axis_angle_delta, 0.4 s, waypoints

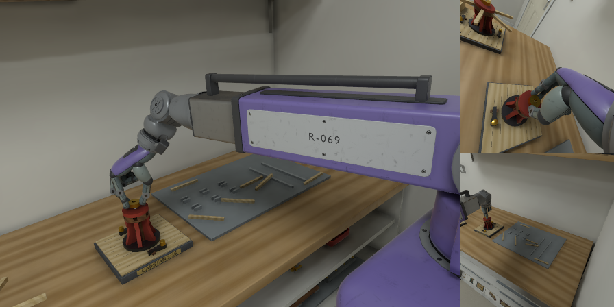R 651 237 132, -1 0 -100, 54 84 -1, 20, tips 14 29 122, 24 63 123, 7 64 122, -8 29 69, -16 30 60. Base. Camera -27 439 498, 75 -54 -37, -60 -79 -7

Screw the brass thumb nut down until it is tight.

position: 0.0 0.0 0.0; rotation: -0.01 -0.01 -1.00 52.1; gripper: 0.5; thumb: 0.3 1.9 -0.7; index: -0.2 -1.3 -0.3; middle: -0.1 -1.0 -0.4; ring: 0.0 -0.1 -0.6; little: 0.0 0.1 -0.3
base: 0.0 0.0 0.0
